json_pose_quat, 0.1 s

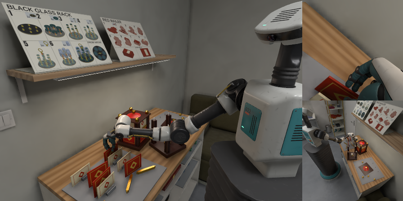R 636 -404 98, -1 0 -100, 84 -54 -1, 16, tips 15 31 125, 24 62 125, 6 62 125, -10 40 66, -22 39 59. Base. Camera 437 496 724, -5 -94 -33, -100 6 0
{"arm": {"position": [0.636, -0.404, 0.098], "rotation": [0.002, -0.876, -0.482, 0.002], "gripper": 0.016, "thumb": [0.015, 0.031, 0.125], "index": [0.024, 0.062, 0.125], "middle": [0.006, 0.062, 0.125], "ring": [-0.010, 0.040, 0.066], "little": [-0.022, 0.039, 0.059]}, "base": [0.000, 0.000, 0.000]}

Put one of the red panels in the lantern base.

{"arm": {"position": [0.637, -0.404, 0.094], "rotation": [0.001, -0.876, -0.482, 0.002], "gripper": 0.004, "thumb": [0.015, 0.037, 0.125], "index": [0.024, 0.057, 0.125], "middle": [0.006, 0.057, 0.125], "little": [-0.021, 0.040, 0.059]}}
